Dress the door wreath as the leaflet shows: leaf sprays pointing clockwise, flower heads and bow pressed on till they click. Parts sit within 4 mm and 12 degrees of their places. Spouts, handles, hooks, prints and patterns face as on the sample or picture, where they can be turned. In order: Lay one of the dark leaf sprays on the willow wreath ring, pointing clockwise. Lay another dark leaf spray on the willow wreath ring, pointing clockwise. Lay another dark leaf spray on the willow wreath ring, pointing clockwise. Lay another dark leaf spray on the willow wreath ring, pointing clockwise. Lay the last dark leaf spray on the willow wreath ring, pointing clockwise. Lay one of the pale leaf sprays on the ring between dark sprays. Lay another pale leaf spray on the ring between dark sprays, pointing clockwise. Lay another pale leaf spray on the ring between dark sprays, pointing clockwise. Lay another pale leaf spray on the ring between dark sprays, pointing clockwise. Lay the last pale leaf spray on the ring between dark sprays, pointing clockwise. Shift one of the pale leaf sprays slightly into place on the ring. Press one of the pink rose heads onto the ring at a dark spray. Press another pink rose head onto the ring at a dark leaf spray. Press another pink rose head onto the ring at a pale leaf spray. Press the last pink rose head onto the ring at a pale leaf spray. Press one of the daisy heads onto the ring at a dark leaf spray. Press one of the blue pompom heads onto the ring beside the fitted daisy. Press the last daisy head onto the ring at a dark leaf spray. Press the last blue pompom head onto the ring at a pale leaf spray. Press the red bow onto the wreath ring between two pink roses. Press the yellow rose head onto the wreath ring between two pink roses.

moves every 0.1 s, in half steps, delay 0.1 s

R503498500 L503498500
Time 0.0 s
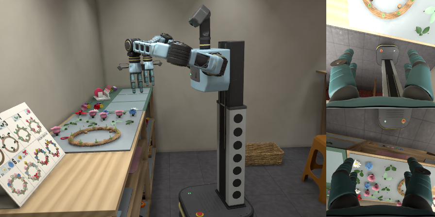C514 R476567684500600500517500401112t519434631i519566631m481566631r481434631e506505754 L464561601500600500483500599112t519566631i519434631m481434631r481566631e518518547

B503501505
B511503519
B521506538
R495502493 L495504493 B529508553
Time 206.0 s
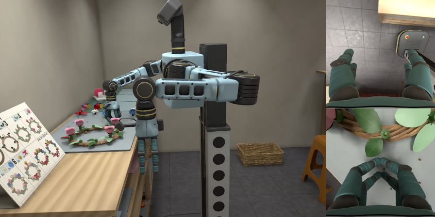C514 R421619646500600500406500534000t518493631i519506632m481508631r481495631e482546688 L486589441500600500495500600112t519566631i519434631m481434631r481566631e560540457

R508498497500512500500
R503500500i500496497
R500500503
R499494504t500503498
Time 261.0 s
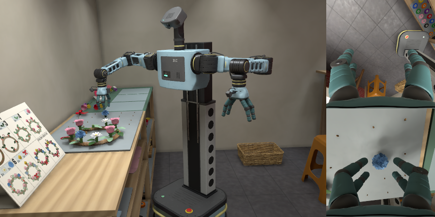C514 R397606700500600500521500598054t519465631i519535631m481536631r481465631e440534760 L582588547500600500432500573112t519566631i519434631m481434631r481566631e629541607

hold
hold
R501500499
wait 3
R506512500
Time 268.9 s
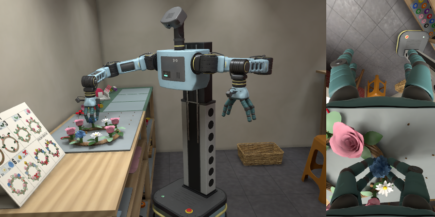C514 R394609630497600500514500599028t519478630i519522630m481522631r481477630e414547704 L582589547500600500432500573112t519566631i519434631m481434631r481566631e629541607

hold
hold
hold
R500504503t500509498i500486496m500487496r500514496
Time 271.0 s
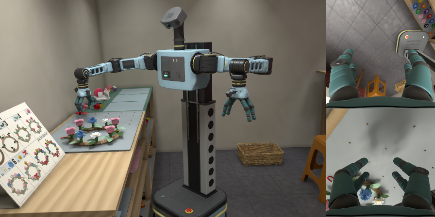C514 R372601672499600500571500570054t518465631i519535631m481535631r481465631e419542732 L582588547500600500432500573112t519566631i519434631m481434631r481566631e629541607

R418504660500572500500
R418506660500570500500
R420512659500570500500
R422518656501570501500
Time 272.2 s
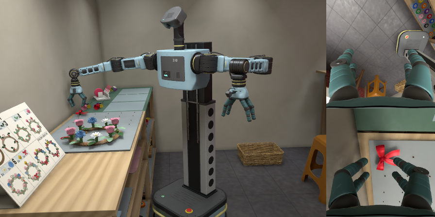C514 R346606721500600500600500500054t518465631i519535631m481535631r481465631e421541736 L582588547500600500432500573112t519566631i519434631m481434631r481566631e629540607

hold
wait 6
R504510501500502500500t500512500i500488500m500488500r500512500
R504524501
R506540503t500511500i500488500m500488500r500512500
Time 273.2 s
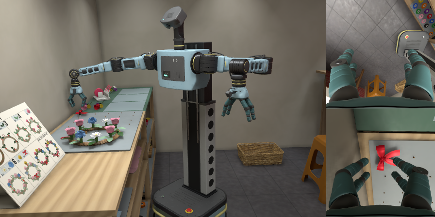C514 R346607721500600500600500500045t518470631i519531631m481531631r481469631e421541736 L582588547500600500432500573112t519566631i519434631m481434631r481566631e629540607

R504546501t500503499i500495499m500495499r500505499
R504544501t500502500i500497500m500496500r500503500
R503534500t500504499i500495499m500495499r500505499
R503524500t500501501i500499501m500499501r500501501
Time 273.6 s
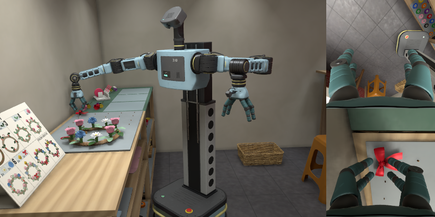C514 R347615721500600500600500499030t518477631i519523630m481523631r481477630e420544735 L582588547500600500432500573112t519566631i519434631m481434631r481566631e629540607

R500516500t500503499i500495499m500495499r500505499
R500510500t500503501i500497501m500496501r500503501
R501506501t500505500i500496500m500495500r500504500
Ri500497501m500496501r500503501
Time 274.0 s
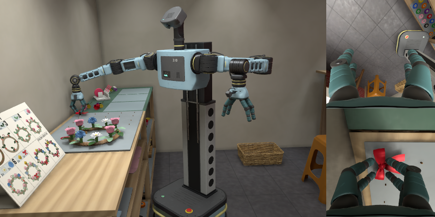C514 R347618721500600500600500499022t518481631i519519631m481519631r481481631e420545734 L582588547500600500432500573112t519566631i519434631m481434631r481566631e629540607

Rt500505500i500496500m500495500r500504500
Rt500501500i500495500m500499500r500502500
Rt500504499i500495498m500494498r500505498
Rt500507497i500489496m500488495r500511496
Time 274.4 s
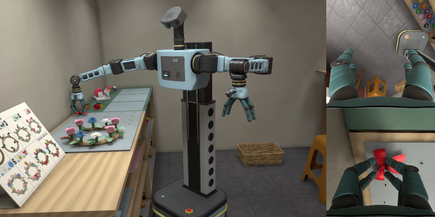C514 R347618721500600500600500499017t518483632i519517631m481517632r481482631e420545734 L582588547500600500432500573112t519566631i519434631m481434631r481566631e629540607

Rt500511495i500484493m500483492r500516493
Rm500484493
Rr500515494
hold
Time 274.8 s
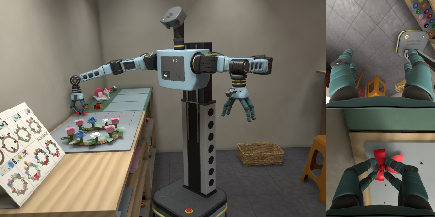C514 R347618721500600500600500499014t518486630i519515631m481515631r481485630e420545734 L582588547500600500432500573112t519566631i519434631m481434631r481566631e629540607

Rt500508497r500513495
R500494500
R501488501500500503500
R505472494
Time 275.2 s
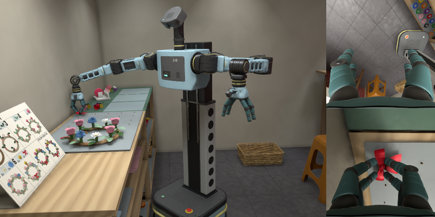C514 R347618721500600500600500499012t518486630i519514630m481514630r481485630e420545734 L582588547500600500432500573112t519566631i519434631m481434631r481566631e629540607

R513448485
R528422460
R547402432
R567402401
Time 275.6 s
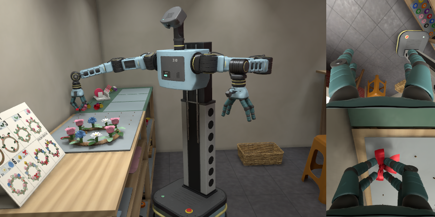C514 R349609718499600500600501499011t518487630i519514630m481513630r481486630e422542738 L582588547500600500432500573112t519566631i519434631m481434631r481566631e629540607

R582418378
R591442362
R595466354
R597484353
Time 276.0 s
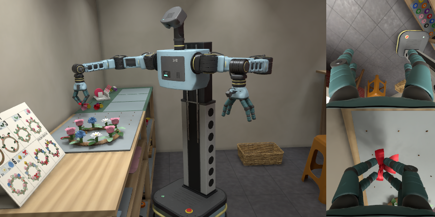C514 R362596698498600501600502499010t519487629i519513630m481513630r481486629e424539743 L582588547500600500432500573112t519566631i519434631m481434631r481566631e629540607

R598496351
R599500350e470506449
R599502350
R598500351
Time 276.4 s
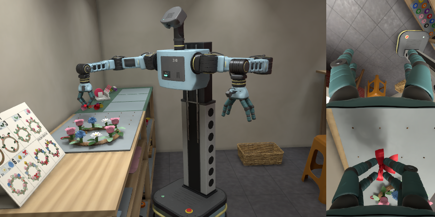C514 R377595674498600501600502499010t519487629i519513630m481512630r481487629e422540738 L582589547500600500432500573112t519566631i519434631m481434631r481566631e629540607

R598500351
R598500351
R597500353
R598500354
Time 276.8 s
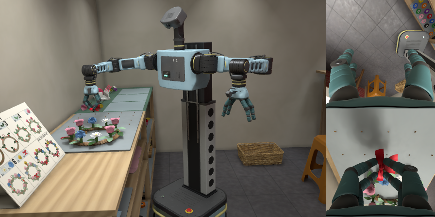C514 R392596650499600501600501499010t519487629i519513630m481512630r481487629e416541725 L582589547500600500432500573112t519566631i519434631m481434631r481566631e629541607

R598500354e486504375
R597500353e495502367
R595500354
R595500354
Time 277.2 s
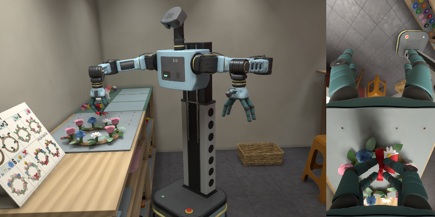C514 R408596625499600501600501499010t519487629i519513630m481512630r481487629e413543704 L582589547500600500432500573112t519566631i519434631m481434631r481566631e629541607

R594498356
R589500365
R580500381
R563500409
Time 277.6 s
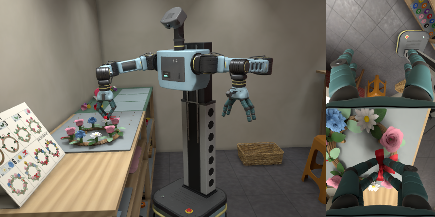C514 R423596602499600501600501499010t519487629i519513630m481512630r481487629e418543681 L582589547500600500432500573112t519566631i519434631m481434631r481566631e629541607

R541500442
R521500470
R508500488
hold
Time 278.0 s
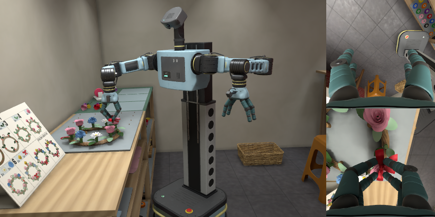C514 R430596592499600501600501499010t519487629i519513630m481512630r481487629e424543668 L582589547500600500432500573112t519566631i519434631m481434631r481566631e629541607

hold
hold
R500500503
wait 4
R499500504
hold
hold
hold
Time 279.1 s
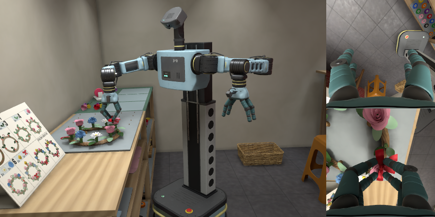C514 R430596592499600500600501499010t519487629i519513630m481512630r481487629e424543668 L582589547500600500432500573112t519566631i519434631m481434631r481566631e629541607

hold
R502502507t500506499
R502506510
R503508511
R502510513
R504510514499500499500
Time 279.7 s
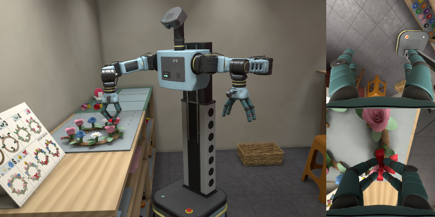C514 R430597593499600500600501499009t519487630i519513630m481512630r481487629e423544669 L582589547500600500432500573112t519566631i519434631m481434631r481566631e629541607

R504510514
R505508512
R505508512
R505508515
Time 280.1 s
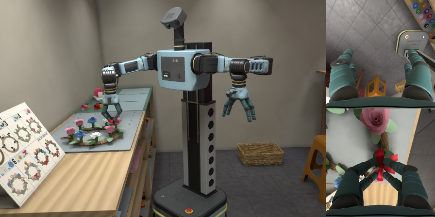C514 R431599594499600500600500499009t519487630i519513630m481512630r481487629e422545671 L582589547500600500432500573112t519566631i519434631m481434631r481566631e629541607

R505508515
R505506515501500499500
R505506515
R505508515
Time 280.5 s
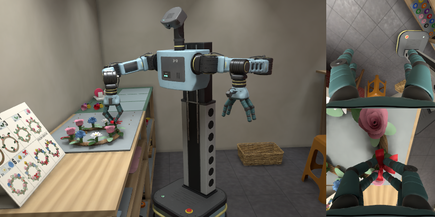C514 R431600596500600500600500499009t519487630i519513630m481512630r481487629e422546672 L582589547500600500432500573112t519566631i519434631m481434631r481566631e629541607

R505508515
R504508514
R505508512
R503510511
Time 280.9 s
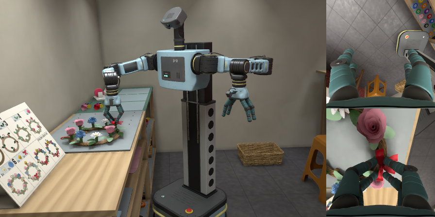C514 R432602598500600500600500499009t519487630i519513630m481512630r481487629e421547674 L582589547500600500432500573112t519566631i519434631m481434631r481566631e629541607

R503512511
R503512511
R503512511
R503512511
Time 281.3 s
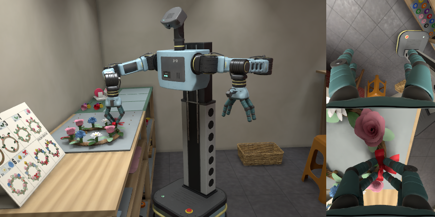C514 R433604600500600500600500499010t519487630i519513630m481512630r481486629e420547675 L582589547500600500432500573112t519566631i519434631m481434631r481566631e629541607

R502510510
R502510507t500508496i500487494m500488495
R502510504
R500510503
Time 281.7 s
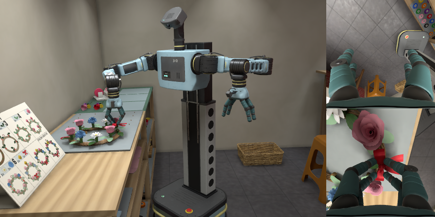C514 R433606601500600500600500499012t518485631i519514630m481513630r481485630e420548676 L582589547500600500432500573112t519566631i519434631m481434631r481566631e629541607

R500508503
R499506501
R500504503
R501504501
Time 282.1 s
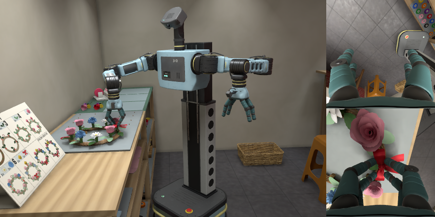C514 R433607601500600500600500499014t518485630i519515630m481515631r481484630e420549676 L582589547500600500432500573112t519566631i519434631m481434631r481566631e629541607

R501504501
R500506503
R500506503
R500506503
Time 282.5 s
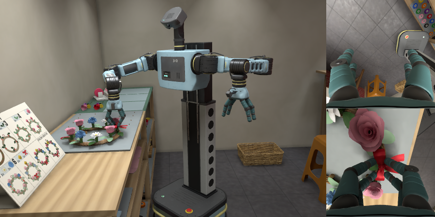C514 R433608601500600500600500499014t518485630i519515630m481515631r481484630e420549676 L582589547500600500432500573112t519566631i519434631m481434631r481566631e629541607

R500506503
R500508503
hold
R497506503m500484494
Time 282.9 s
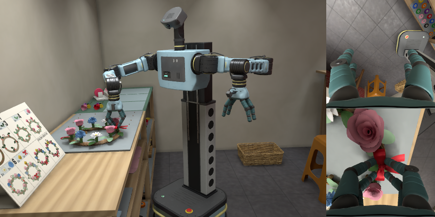C514 R434609601500600500600500499015t518485630i519515630m481515631r481484630e421550676 L582589547500600500432500573112t519566631i519434631m481434631r481566631e629541607

R497506503
R497504503499500501500
hold
hold
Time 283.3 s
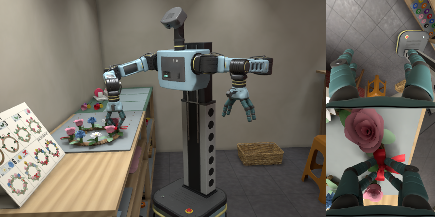C514 R433610601500600500600500499015t518485630i519515630m481515631r481484630e421550676 L582589547500600500432500573112t519566631i519434631m481434631r481566631e629541607

hold
Rt501511496i500482492m500481492r500517494
Rt501516493i500474487m500474487r500524489
R500502503t500517492i500474486m500473486r500525488
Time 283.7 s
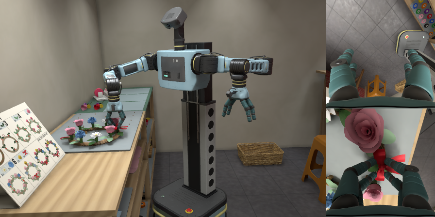C514 R433610601500600500600500499014t518485630i519515630m481515631r481484630e421550676 L582589547500600500432500573112t519566631i519434631m481434631r481566631e629541607

R500504503t500517492r500526487
R500506503i500474486
R500508503
R500512503
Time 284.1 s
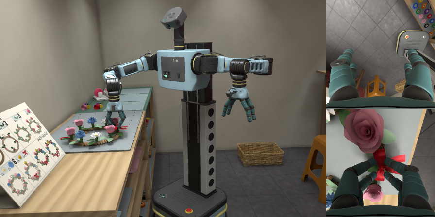C514 R433610601500600500600500499014t518485630i519515630m481514630r481484630e421550676 L582589547500600500432500573112t519566631i519434631m481434631r481566631e629541607

R500514503
hold
hold
hold
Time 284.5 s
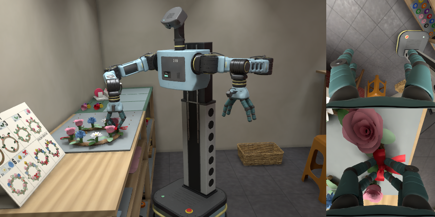C514 R433611601500600499600500499014t518485630i519514630m481514630r481484630e421551676 L582589547500600500432500573112t519566631i519434631m481434631r481566631e629541607

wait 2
R500506503t501512495i500482492m500481491r500519492
R500502503500500500500t500504499i500495498m500494498r500506498
Rt500499500i500501500m500501500r500499500
R500500503
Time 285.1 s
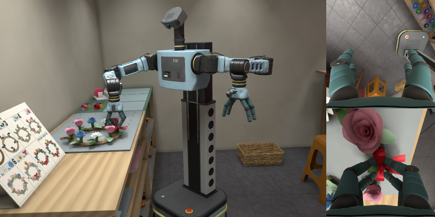C514 R433611601500600499600500499015t518484630i519515630m481515630r481484630e421551676 L582589547500600500432500573112t519566631i519434631m481434631r481566631e629541607

R500496503t500497500i500502500m500502500r500497500
R499486504t500495500i500504500m500505500r500496500
R491464513t500481500i500520501m500520500r500481500
R480440528i500521501m500521500
R456432558i500516501m500516500
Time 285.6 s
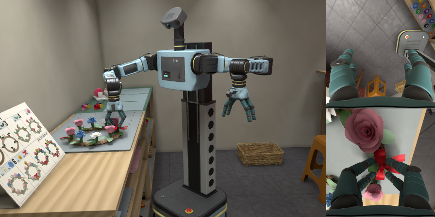C514 R433609601500600499600500499028t518477631i519521630m481521631r481478631e420550677 L582589547500600500432500573112t519566631i519434631m481434631r481566631e629541607

R433436585t501495500i500507500m500507500r500493500
R409456611
R394474628
R387490638501498499500
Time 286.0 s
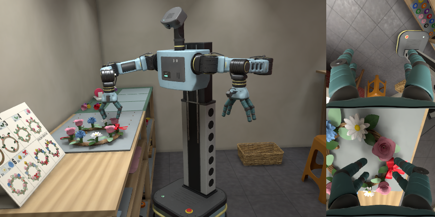C514 R424599612500600499600500499056t519464631i519536631m481536631r481464631e415545689 L582589547500600500432500573112t519566631i519434631m481434631r481566631e629541607

R385496641
R383500643
R383500643501498501500
R383500643
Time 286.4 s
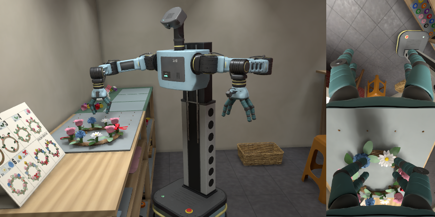C514 R405597634500600499600500500057t519464631i519536631m481536631r481464631e413544711 L582589547500600500432500573112t519566631i519434631m481434631r481566631e629541607

R385500641501498501500
R385500641e524480581
R385500641
R385500641501498501500
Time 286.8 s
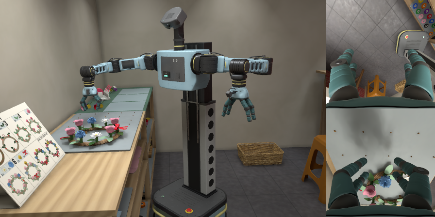C514 R386598657500600499600500501057t519464631i519536631m481536631r481464631e417542727 L582589547500600500432500573112t519566631i519434631m481434631r481566631e629541607

R385502641
R386506640
R387508638
R399510625
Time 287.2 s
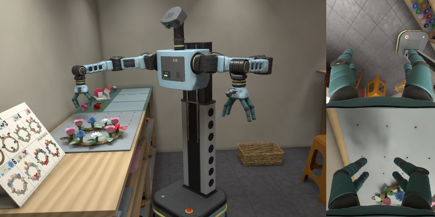C514 R367598679501600499600499502057t519464631i519536631m481536631r481464631e420540735 L582589547500600500432500573112t519566631i519434631m481434631r481566631e629541607

R414512608503498503500
R441508576
R464506546
R483502522
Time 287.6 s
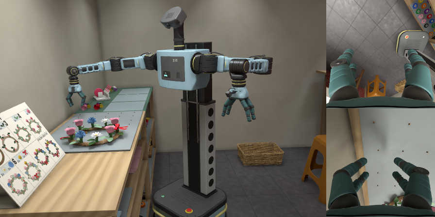C514 R352600698501600499600499503057t519464631i519536631m481536631r481464631e419541733 L582588547500600500432500573112t519566631i519434631m481434631r481566631e629541607

hold
hold
hold
hold
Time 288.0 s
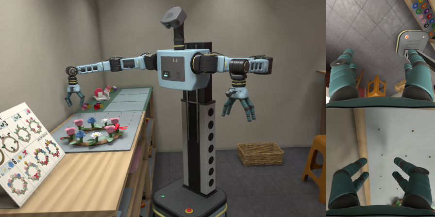C514 R349600700500600500600500503057t519464631i519536631m481536631r481464631e419541732 L582588547500600500432500573112t519566631i519434631m481434631r481566631e629541607

hold
hold
R503498497
hold
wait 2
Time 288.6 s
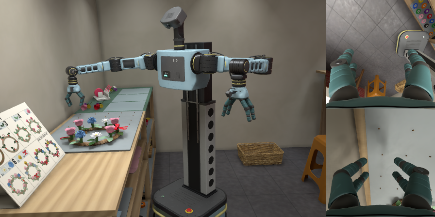C514 R349600700500600500600500503057t519464631i519536631m481536631r481464631e419541732 L582588547500600500432500573112t519566631i519434631m481434631r481566631e629541607

hold
B502502500
B507506502
B514512504
B521518506
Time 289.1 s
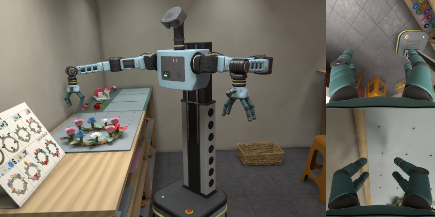C514 R349600698500600500600500503057t519464631i519536631m481536631r481464631e418541730 L582588546500600500432500573112t519566631i519434631m481434631r481566631e629541605

B528525508
B535530510
B540535512
B545539513
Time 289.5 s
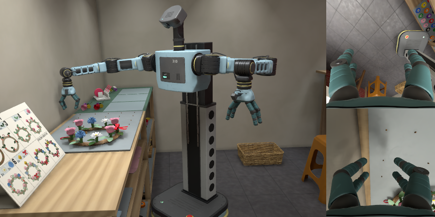C514 R347600676500600500600500506057t519464631i519536631m481536631r481464631e416541713 L584588530500600500430500571112t519566631i519434631m481434631r481566631e629541593

B548543514
B551545514
B552546515
B553546515
